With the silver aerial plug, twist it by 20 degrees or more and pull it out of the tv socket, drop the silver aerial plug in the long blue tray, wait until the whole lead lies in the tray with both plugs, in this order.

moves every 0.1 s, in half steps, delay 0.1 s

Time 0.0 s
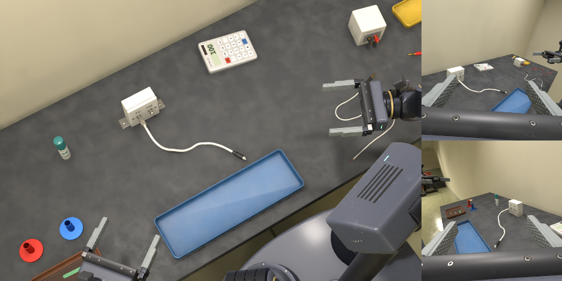C566 R564840422400507495496506600110e629780371 L457829349537510592593489464110e502804260

hold
R497502506499500499500
R490508515499502496497
R473516533499504490500
R458526552499506484500 L501498501
R448534567499510482500
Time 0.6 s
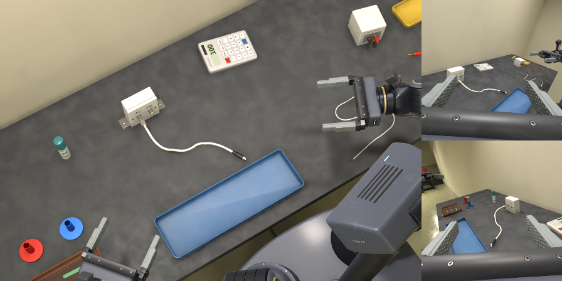C566 R559844429401514498499507600107e630780376 L456829349537510592593489464110e502804260

R439538576498512477494
R432536577498512477500
R427534574499514479496
R421530571499516482500
R419524562499516482495
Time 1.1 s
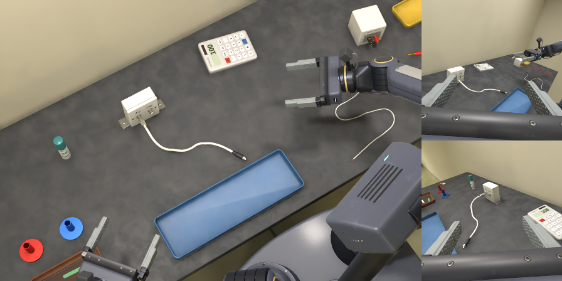C566 R539853448406533508511508599097e629784395 L456829349537510592593489464110e502804260

R413522556499518484500
R406518552501520486494
R404514543499520487500
R400512533499520487493
R403510522499522490500
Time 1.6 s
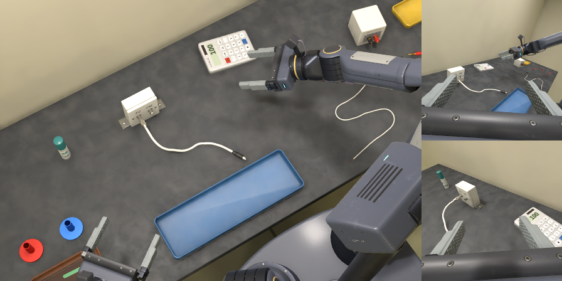C566 R513859461414545522528507596079e618788412 L456829349537510592593489464110e502804260

R405506515500522492500e450528555
R408508504499522493493e462548574
R405506495497524494500e451554573
R403504487496528493491e425542551
R406506470496528493500
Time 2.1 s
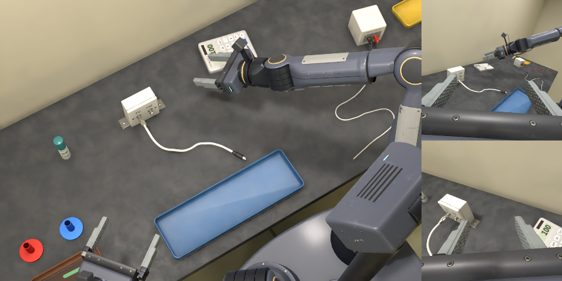C566 R487862461424552539548506587063e602799428 L456829349537510592593489464110e502804260

R410510456495530494492
R419514445493530493500
R427518431495532491490
R442522423496532490500
R454524415495530488491
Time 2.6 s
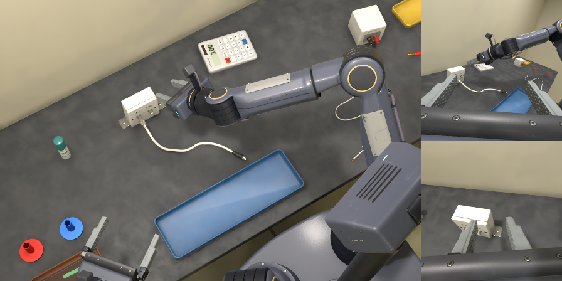C566 R466866446442560555571505570045e573804424 L456829349537510592593489464110e502804260

R464528408493530487500 L504498499
R472532420495528488496
R469542452497522491500
R471546489497514494500
R480536511
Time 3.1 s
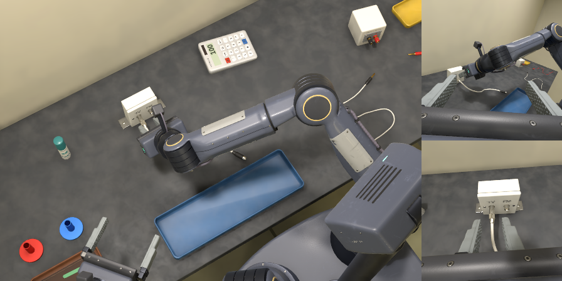C566 R456877430462568563585500552032e551812412 L456829349537510592593489464110e502804260

R491518514500502500500
hold
R501500501
hold
hold
hold
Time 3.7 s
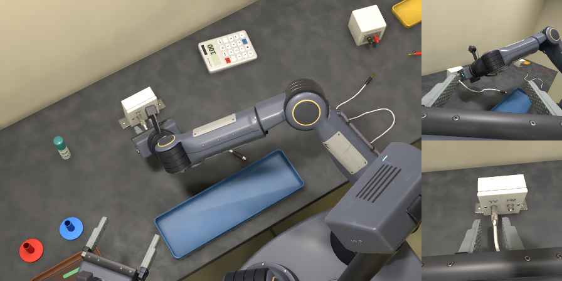C566 R454880432462568563586500551032e549815412 L456829349537510592593489464110e502804260

hold
R504498499
R504496499
R504496499
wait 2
R501506504
R500514508500500500495
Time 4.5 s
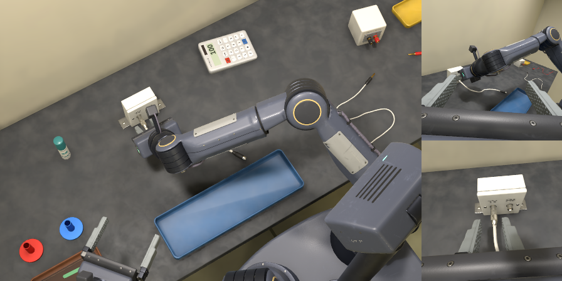C566 R455879432462568563586500551032e549815413 L456829349537510592593489464110e502804260

R497524517
R495530521501502501500
R494530522
R492524521
R494518517500500500500
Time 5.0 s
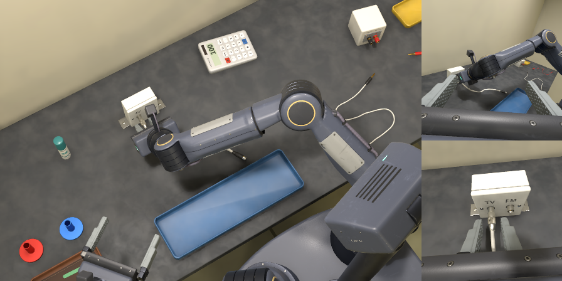C566 R453887437463567564586500550027e546820414 L456829349537510592593489464110e502804260

R495512513
R498504507
hold
hold
R501498499500500500473
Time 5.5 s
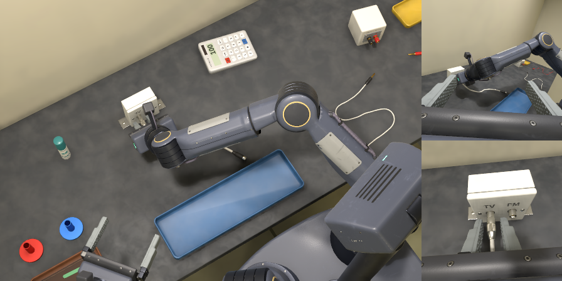C566 R452889439463568564586500550027e546821415 L456829349537510592593489464110e502804260

hold
hold
hold
R503498500
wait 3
R501498499495500510500
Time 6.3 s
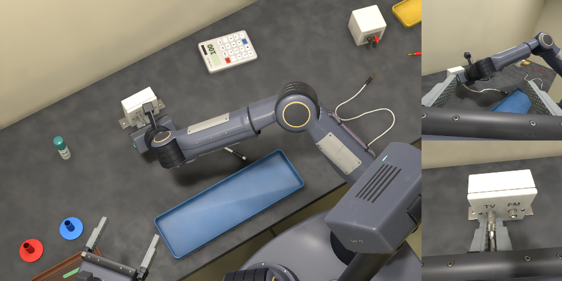C566 R451889439463568564586500550011e545821415 L456829349537510592593489464110e502804260

R501498499488500519500
R500498497483500526500
R500498497482500530500
R499496499482500533500
R499496499482502533500
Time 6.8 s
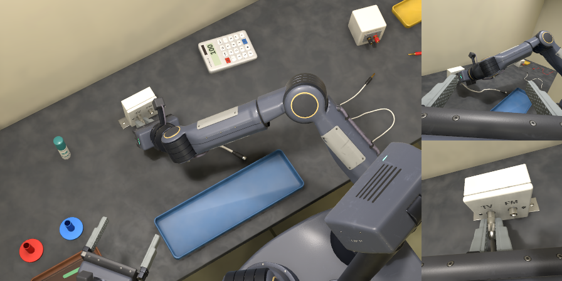C566 R451889439448566555584525549011e553819421 L456829349537510592593489464110e502804260

R499496499482502533500
R500496497482500530500
R503496494489500518500
R507498490
R510498485
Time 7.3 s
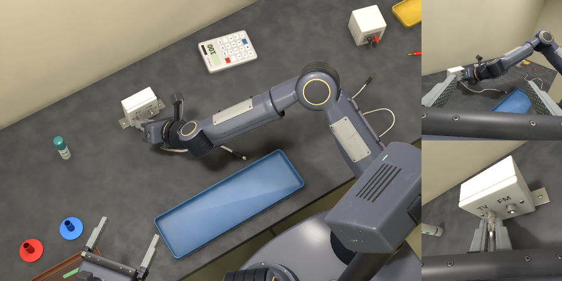C566 R450889438434558547575550543011e558819426 L456829349537510592593489464110e502804260

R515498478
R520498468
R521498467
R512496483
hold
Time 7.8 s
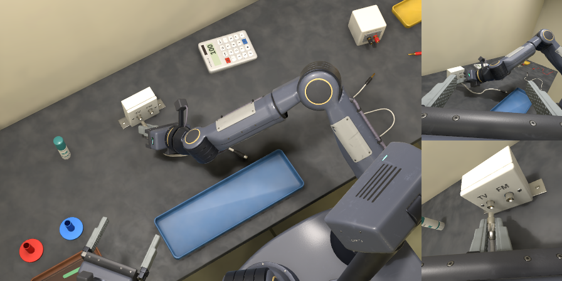C566 R453889433434558547575550544011e558817425 L456829349537509592593489464110e502804260

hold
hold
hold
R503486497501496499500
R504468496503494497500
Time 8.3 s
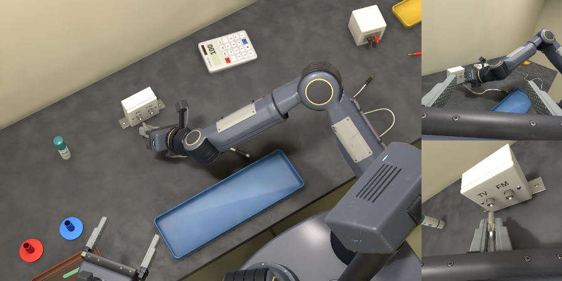C566 R453889433434559547575550544011e559817425 L456829349537510592593489464110e502804260

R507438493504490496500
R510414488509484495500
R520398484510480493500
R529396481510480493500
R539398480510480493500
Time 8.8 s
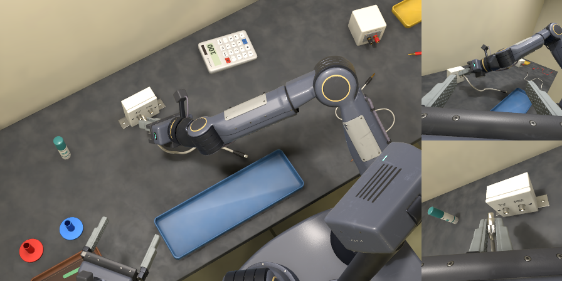C566 R456868430431559542570543557011e570804422 L456829349537510592593489464110e502804260

R548400475510480490500
R553404472510480490500e570462493
R553408469512478492500e570470493
R557418461513474491500
R560432447515472489500
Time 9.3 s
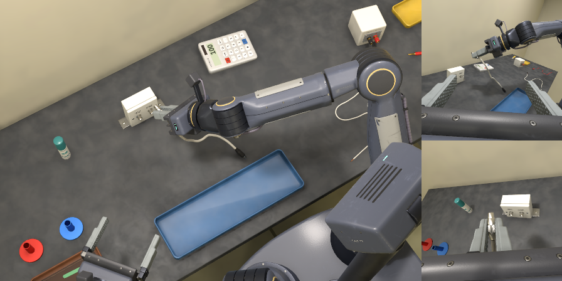C566 R469842423427560534560531574011e589794419 L456829349537510592593489464110e502804260

R558454436516468488500
R553472431517468486500
R552484430517468486500
R552490430517468486500
R548492434516470488500
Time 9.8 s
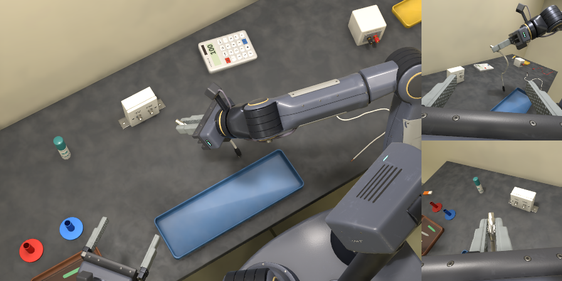C566 R484833405426564522537511592011e603789414 L456829349537510592593489464110e502804260

R542494442512474489500
R531496457509480492500
R521496475506488495500
R510498488503494497500
hold
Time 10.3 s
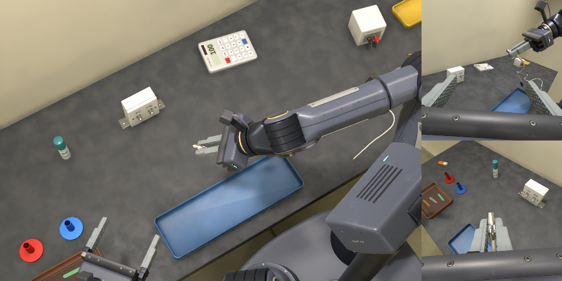C566 R492831393428568514520500598011e607788412 L456829349537510592593489464110e502804260

hold
hold
R497508500
R490520498
R477540499
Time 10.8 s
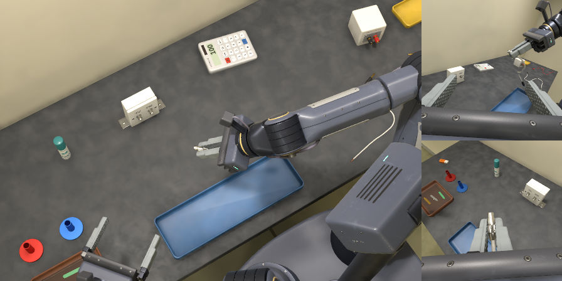C566 R491833393428568514519500598011e606788413 L456829349537510592593489464110e502804260

R470560500
R473578498e451514518
R479588495
R478590482
R471588469
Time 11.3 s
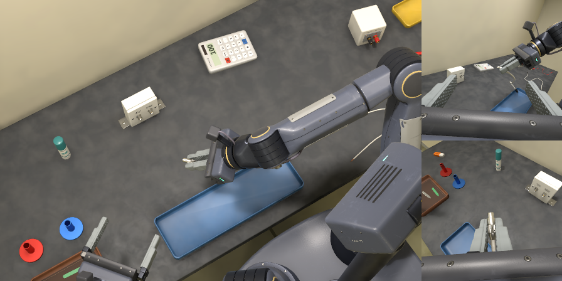C566 R484853392428568514520500598011e592791416 L456829349537510592593489464110e502804260

R468582459500500497500
R465580453
R471580454500500497500e411534495
R482582454499500496500
R491572461
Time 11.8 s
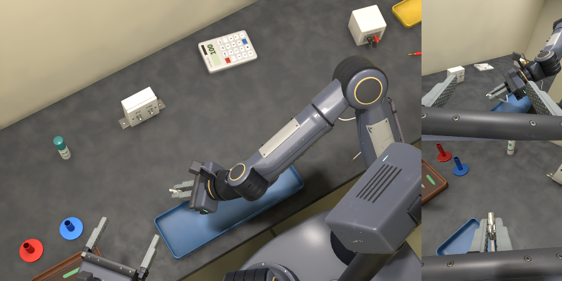C566 R475876380430570514519500598011e569799415 L456829349537510592593489464110e502804260

R498562466499500499500
R505554473
R506548478500500497500
R506536483
R506524489
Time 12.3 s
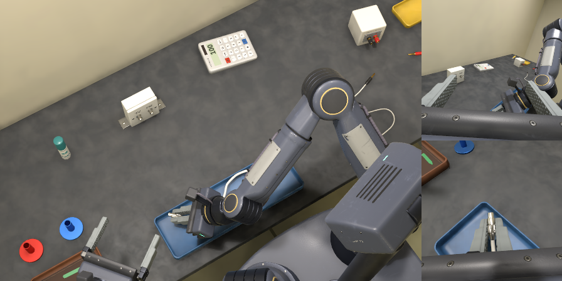C566 R474891373431571514520500598011e557806412 L456829349537510592593489464110e502804260

R506512495
hold
hold
hold
R503498500500500500519
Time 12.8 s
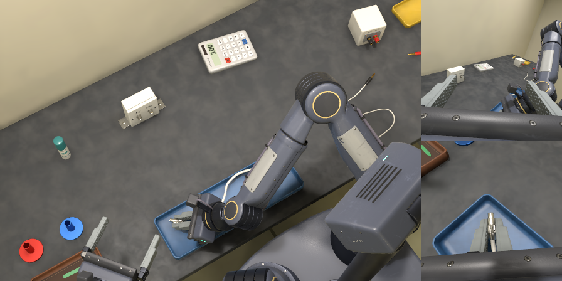C566 R475894372432572514520500598011e556807412 L456829349537510592593489464110e502804260

hold
hold
hold
R500500500
hold
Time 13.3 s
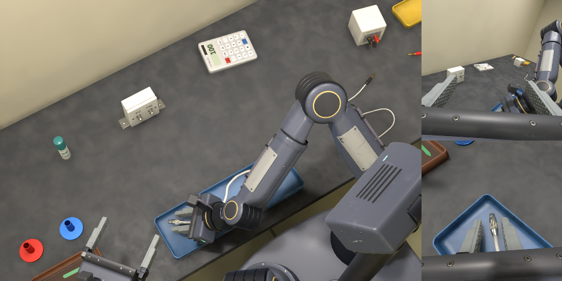C566 R475894372432572514520500598030e556807412 L456829349537510592593489464110e502804260

R503496500500500500503
R504486499
R507474499500500500507
R507452499
R507430502499502501520
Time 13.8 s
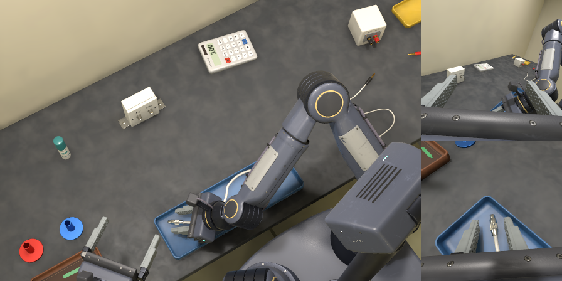C566 R475890371432572514520500598040e560803412 L456829349537510592593489464110e502804260

R501414513499510501500
R490412528500518500531e534472490
R480414540500526500500e520482489
R474420549500532500530e508488488
R474432546500530500500e498492486
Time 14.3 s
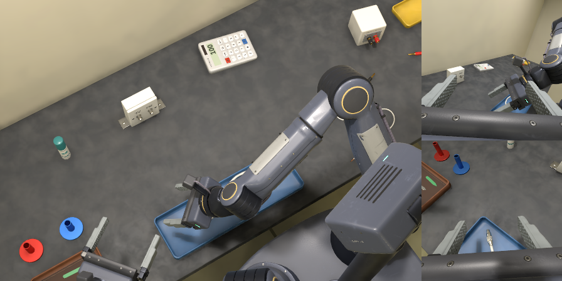C566 R472868378434572524535501594092e568796409 L456829349537510592593489464110e502804260

R479442539501526501511e495496486
R488460528501518501500
R494474517500512500500
R498488507
hold
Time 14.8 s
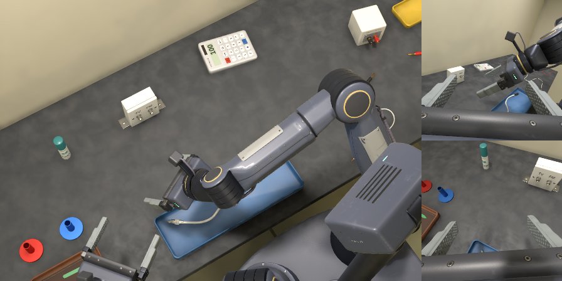C566 R468856386440572535551500586110e567795407 L456829349537510592593489464110e502804260

hold
hold
hold
hold
hold
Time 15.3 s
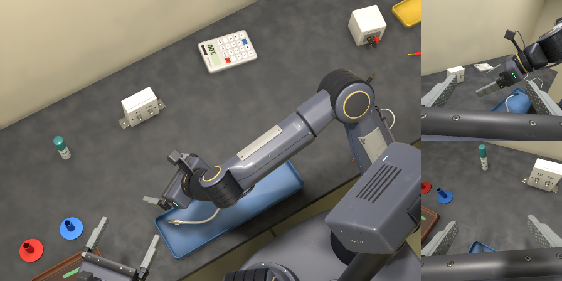C566 R468856386440572535551500586110e567795407 L456829349537510592593489464110e502804260

hold
hold
hold
hold
hold
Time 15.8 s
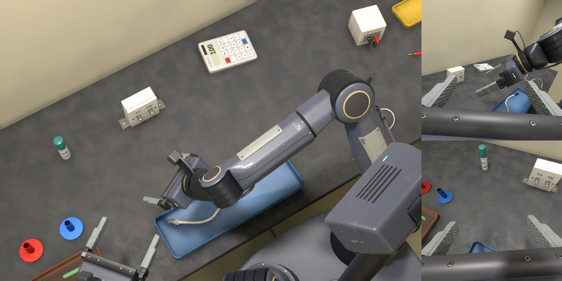C566 R468856386440572535551500586110e567795407 L456829349537510592593489464110e502804260

hold
hold
hold
hold
hold
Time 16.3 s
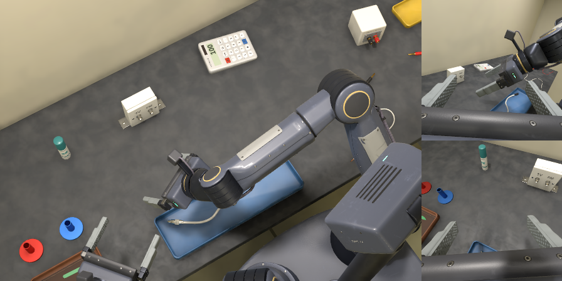C566 R468856386440572535551500586110e567795407 L456829349537510592593489464110e502804260

hold
hold
hold
hold
hold
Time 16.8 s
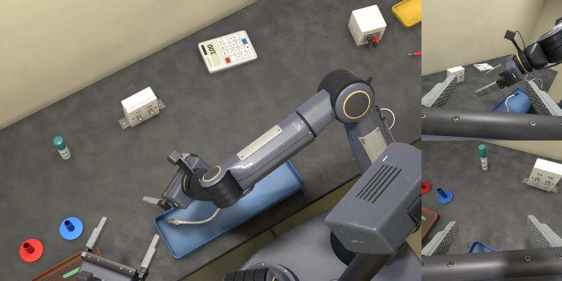C566 R468856386440572535551500586110e567795407 L456829349537510592593489464110e502804260

hold
hold
hold
hold
hold
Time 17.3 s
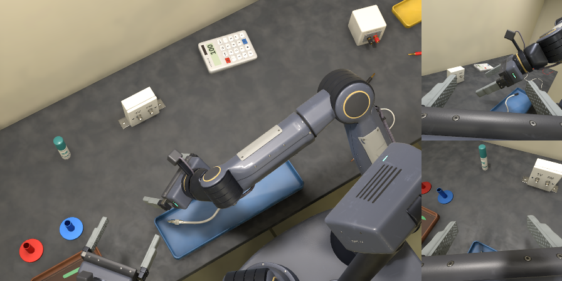C566 R468856386440572535551500586110e567795407 L456829349537510592593489464110e502804260

done
